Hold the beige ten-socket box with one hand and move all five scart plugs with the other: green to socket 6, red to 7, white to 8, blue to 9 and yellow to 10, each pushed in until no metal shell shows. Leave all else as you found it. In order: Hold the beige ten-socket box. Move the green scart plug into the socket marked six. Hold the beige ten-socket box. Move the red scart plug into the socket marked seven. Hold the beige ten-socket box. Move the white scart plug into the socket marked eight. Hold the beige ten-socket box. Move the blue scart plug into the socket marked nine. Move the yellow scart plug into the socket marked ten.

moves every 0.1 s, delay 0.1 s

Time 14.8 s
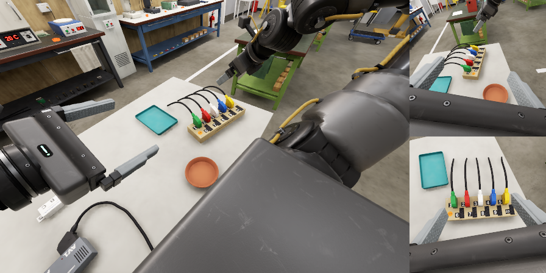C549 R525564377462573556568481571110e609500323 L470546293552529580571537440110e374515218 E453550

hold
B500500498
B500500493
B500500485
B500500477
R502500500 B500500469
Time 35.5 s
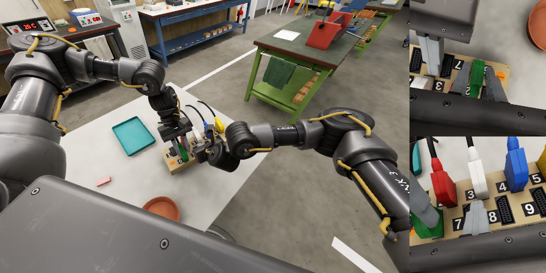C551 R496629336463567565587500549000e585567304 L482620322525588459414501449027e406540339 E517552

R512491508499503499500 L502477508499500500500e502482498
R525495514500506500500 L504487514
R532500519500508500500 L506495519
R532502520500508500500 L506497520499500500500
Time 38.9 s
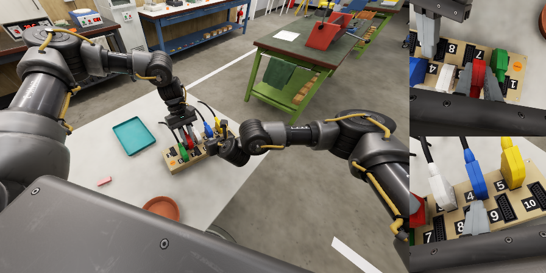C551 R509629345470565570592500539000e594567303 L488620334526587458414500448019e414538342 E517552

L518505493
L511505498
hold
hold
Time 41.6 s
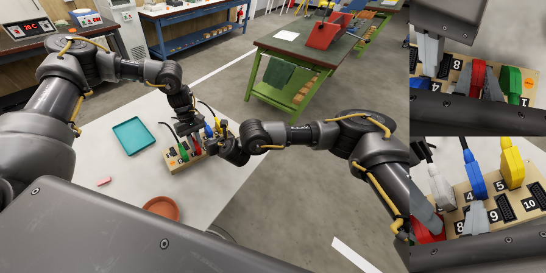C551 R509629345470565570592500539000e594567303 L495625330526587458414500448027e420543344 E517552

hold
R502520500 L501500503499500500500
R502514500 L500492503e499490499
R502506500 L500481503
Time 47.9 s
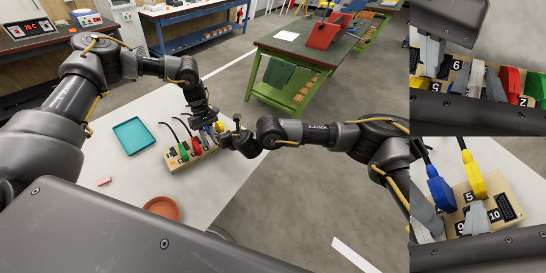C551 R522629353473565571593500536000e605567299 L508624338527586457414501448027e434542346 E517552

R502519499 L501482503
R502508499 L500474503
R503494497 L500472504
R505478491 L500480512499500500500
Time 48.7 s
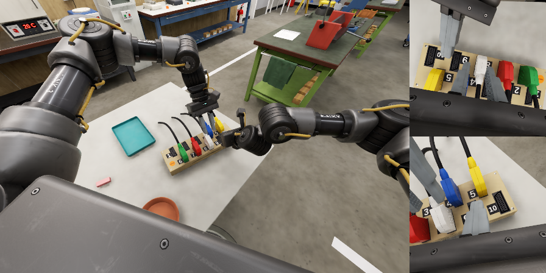C551 R523618345473568568593500537000e604556299 L508611343527585456414500448027e434534344 E517552

R461494473498494499500 L499497524
R457499474498493499500 L499498516
R459499475498493499500
R473499483
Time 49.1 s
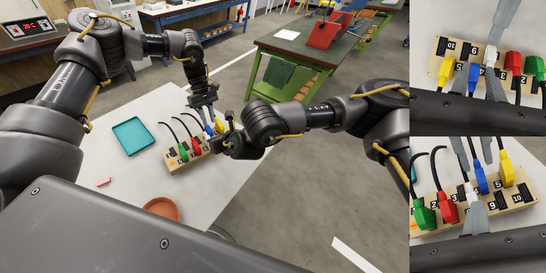C551 R510614334468570564590500544000e590549304 L508610352527585454414500448027e440532344 E517552

hold
hold
hold
hold
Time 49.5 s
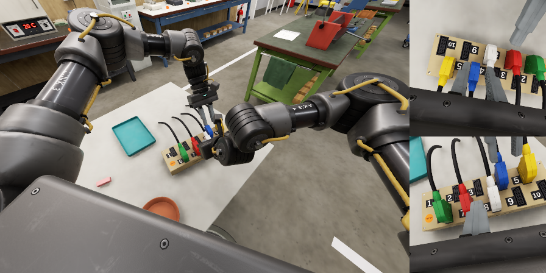C551 R503614330466571562588500548000e582547306 L508610352527585455414500448027e440532344 E517552

hold
hold
L500500498
L500500497
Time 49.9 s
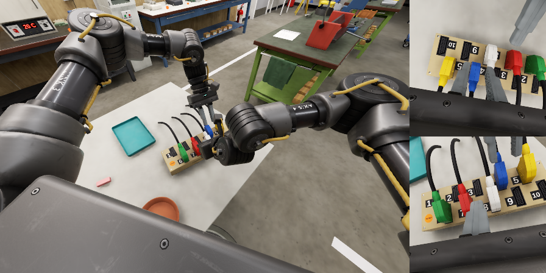C551 R503614330466571562588500548000e583548306 L508610352527585455414500448027e440532344 E517552

hold
hold
hold
hold
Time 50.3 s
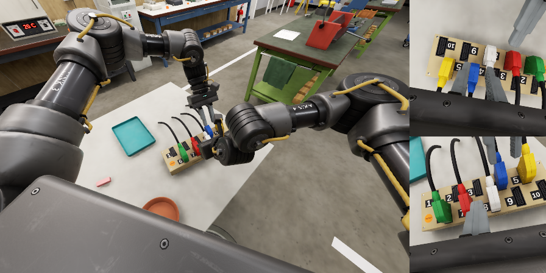C551 R503614330466571562588500548000e582548306 L507610351527585455414500448027e440532344 E517552

R497509505 L500501500
R495517510 L500502500
R493523513 L500503500
R493522513 L501503501
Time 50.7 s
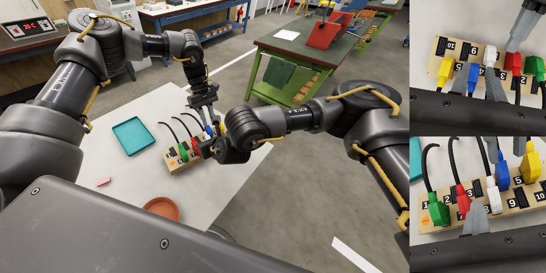C551 R501618332466571562588500547000e583551306 L507610351527585455414500448027e440532344 E517552

R493522512 L501503501
R494520512
R496517508 L500502500
R498512503 L500503500
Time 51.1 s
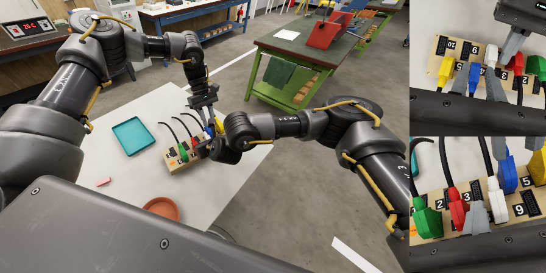C551 R499626337467571562588500547000e583560305 L508611351527585455414500448027e440533344 E517552

R500509499 L500503500
R500508499 L500502500
R500509500 L501502500
R500512500 L500504501
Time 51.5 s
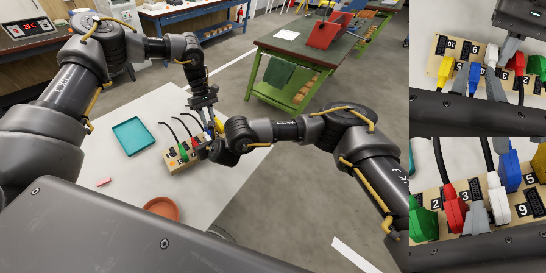C551 R498629338466570563588500547000e583564305 L508612352527585455414500448027e440533345 E517552

R500516500 L500511502
R501519500 L500519502
R502520500 L500524502
L500524503
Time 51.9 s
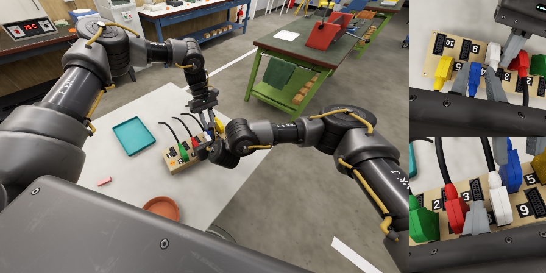C551 R498630339465568565588500547000e584566305 L508617352527585455414500448027e441536346 E517552

L500523503
L499521502
L499514502
hold
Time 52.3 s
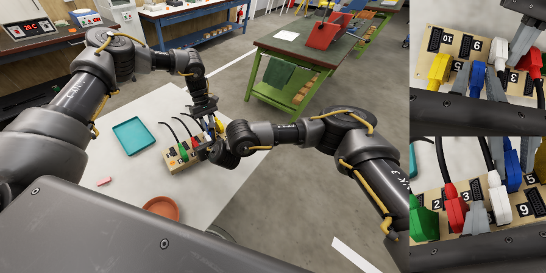C551 R498629338465567565588500547000e585566305 L508624352527585455414500449027e442541346 E517552

L498505502500500499473
hold
hold
hold
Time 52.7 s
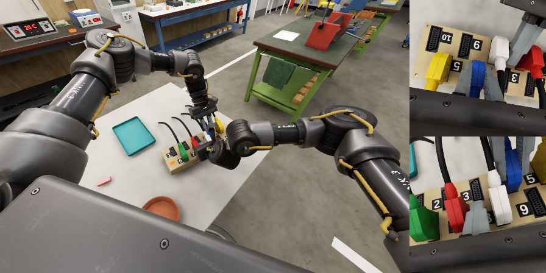C551 R498629338465567565588500547000e585566305 L508625352527585455414500449020e442541347 E517552

hold
hold
L500499502
L500495501
L500491501
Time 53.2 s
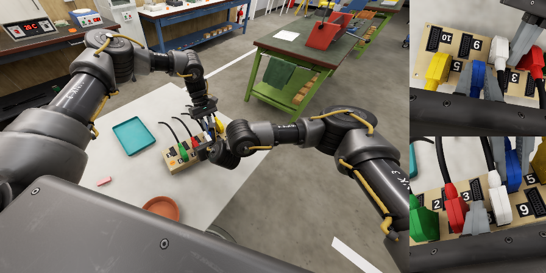C551 R498629338465567565588500547000e585566305 L508625352528585455414501449019e441541346 E517552

L500488501
L500484501
L501483500499500500500
L509488496
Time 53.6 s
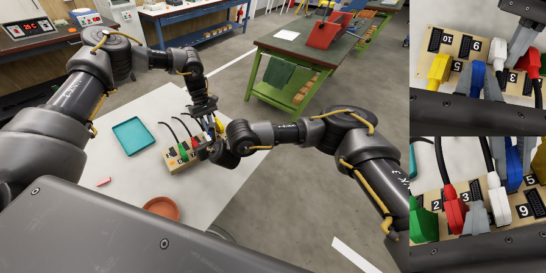C551 R498629338465567565588500547000e585566305 L508621351527585455414501448019e440540346 E517552

L518498493
L525502491
L525502491
L522503491
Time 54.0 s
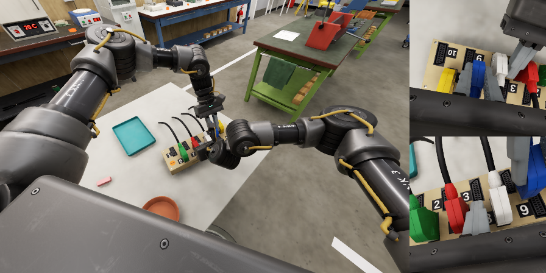C551 R498629338465567565588500547000e585566305 L515619348527585455414500448019e444539346 E517552

L517505493
L510505497
hold
hold
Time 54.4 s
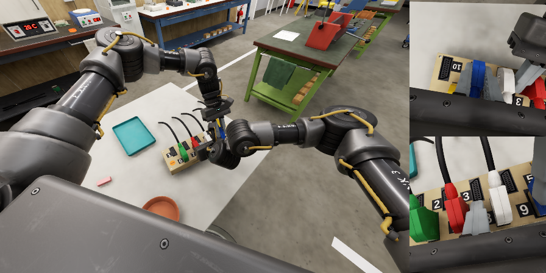C551 R498629338465567565588500547000e585566305 L521620345527585455414500448019e449540346 E517552

hold
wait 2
L501502504
L501503506
hold
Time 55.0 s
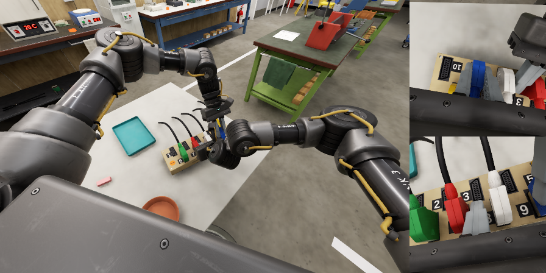C551 R498629338465567565588500547000e585566305 L521620345527585455414500448019e449540346 E517552

L500502504
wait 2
L499502502
hold
L499505501
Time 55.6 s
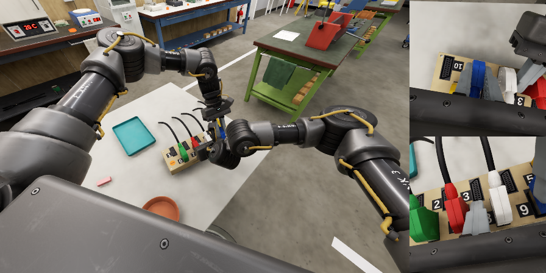C551 R498629338465567565588500547000e585566305 L521621346527585455414500448019e449540346 E517552

L500508502
L500512502
L500515503
L499518503
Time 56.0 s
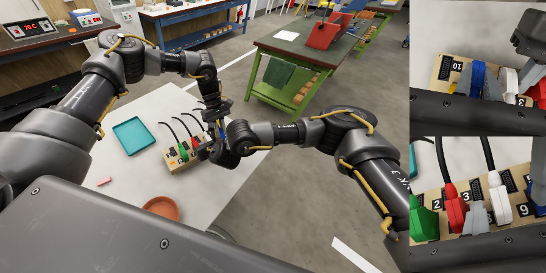C551 R498629338465567565588500547000e585566305 L521623345527585455414500448019e449542346 E517552

L499520503
L500520503
L500515503
L499508503
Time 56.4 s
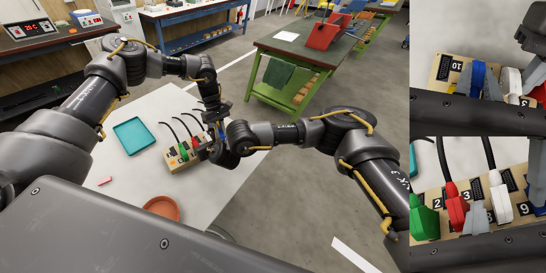C551 R498630339465567565588500547000e585566306 L521625346528585455414501448019e450544347 E517552

L499501503
L499500503
hold
hold
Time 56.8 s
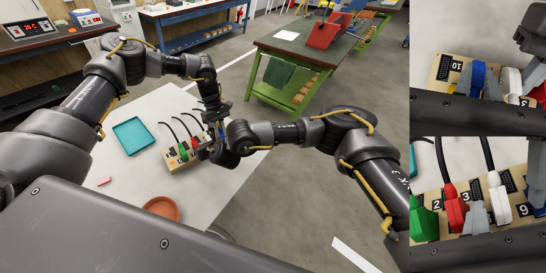C551 R498629338465567565588501547000e585566305 L521625345528585455414500448019e449543346 E517552

L500500503500500500510
L500500503500500500508
hold
hold
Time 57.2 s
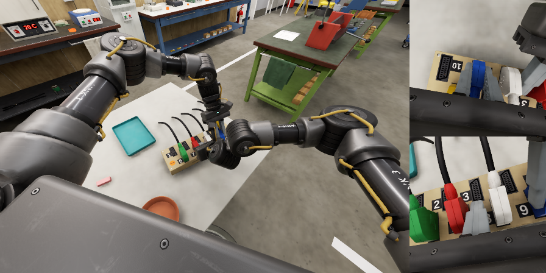C551 R498629338465567565588500547000e585566305 L521624345528585455414500448026e449543346 E517552

L499500502
L499492502
L500482503
L500474503
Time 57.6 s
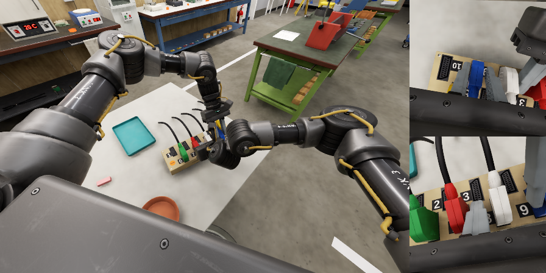C551 R498629338465567565588500547000e585566305 L521622345528585455414501448027e449542346 E517552

L501472505
L504479518499500500500
L507488532498500500500
L503500540
